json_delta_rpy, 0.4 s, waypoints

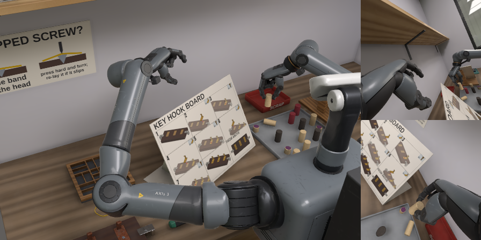R 600 -258 935, -5 4 -100, 73 68 -1, 8, tips 16 29 123, 25 63 125, 6 45 64, -14 43 57. L 598 131 1139, 13 -68 -72, -53 57 -64, 39, tips 17 -9 124, 27 -83 125, 6 -44 75, -13 -40 67. Base. Camera -441 627 1793, 72 -35 -60, -43 -90 1

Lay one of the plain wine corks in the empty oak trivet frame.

{"right": {"position": {"x": -9.0, "y": 65.0, "z": 76.5}, "rotation": {"roll": 6.0, "pitch": 8.9, "yaw": -7.9}, "grip": 0.00, "thumb": {"thumb_x": 4.0, "thumb_y": 10.0, "thumb_z": -2.0}, "index": {"index_x": -1.0, "index_y": -10.0, "index_z": -3.0}, "middle": {"middle_x": 0.0, "middle_y": 0.0, "middle_z": -0.1}, "ring": {"ring_x": 0.1, "ring_y": 0.0, "ring_z": -0.1}}, "left": {"position": {"x": 0.1, "y": 0.2, "z": -0.1}, "thumb": {"thumb_x": -0.7, "thumb_y": -0.6, "thumb_z": 0.0}, "index": {"index_x": -0.3, "index_y": -0.2, "index_z": 0.0}, "middle": {"middle_x": 0.0, "middle_y": 0.0, "middle_z": 0.1}, "ring": {"ring_x": 0.0, "ring_y": -0.5, "ring_z": -0.3}}}
